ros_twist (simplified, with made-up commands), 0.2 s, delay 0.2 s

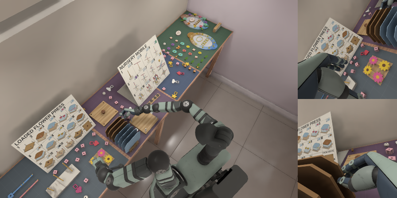R 632 139 102, -14 93 -34, 99 14 0, 0, tips 13 32 104, 21 44 106, 5 45 105, -9 34 53. L 373 421 274, 0 0 -100, -100 0 0, 81, tips 13 10 103, 18 -89 104, 3 -90 105, -11 -90 102. Base. Camera 29 432 1407, 40 -36 -84, -62 -78 4

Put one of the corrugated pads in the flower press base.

right_twist: {linear: {x: 0.005, y: -0.040, z: 0.151}, angular: {x: 0.00, y: 0.00, z: 0.00}}
right_gripper: {position: 0.000}
right_thumb: {thumb_x: 0.000, thumb_y: 0.000, thumb_z: 0.000}
right_index: {index_x: 0.000, index_y: 0.000, index_z: 0.000}
right_middle: {middle_x: 0.000, middle_y: 0.000, middle_z: 0.000}
right_ring: {ring_x: 0.000, ring_y: 0.000, ring_z: -0.007}
left_twist: {linear: {x: 0.000, y: 0.000, z: 0.000}, angular: {x: 0.00, y: 0.00, z: 0.00}}
left_gripper: {position: 0.081}
left_thumb: {thumb_x: 0.000, thumb_y: 0.000, thumb_z: 0.000}
left_index: {index_x: 0.000, index_y: 0.000, index_z: 0.000}
left_middle: {middle_x: 0.000, middle_y: 0.000, middle_z: 0.000}
left_ring: {ring_x: 0.000, ring_y: 0.000, ring_z: 0.000}
cmd_vel: {linear: {x: 0.000, y: 0.000}, angular: {z: 0.00}}
